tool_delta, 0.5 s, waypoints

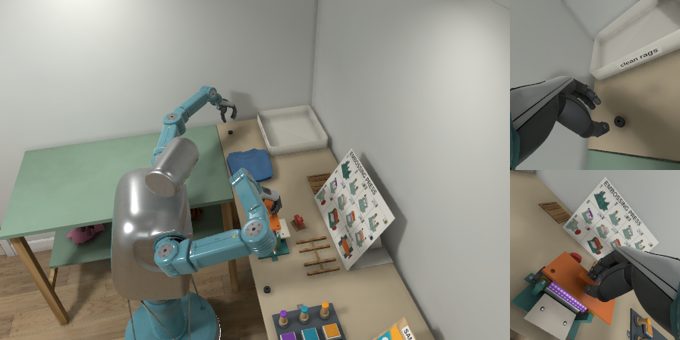R 20 1252 1215, 0 100 -1, 98 0 19, 9, tips 16 35 124, 23 59 125, 6 58 125. L -181 1326 1984, 0 100 0, -75 0 -67, 39, tips 15 -20 125, 24 -74 126, 6 -74 126. Base. Camera 1423, -2 65 76, 100 3 0

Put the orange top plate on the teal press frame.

R501498523500500500491t502517494i499493497m499492496 L500500500500500500501t500501500i500500500m500500500 B500500500
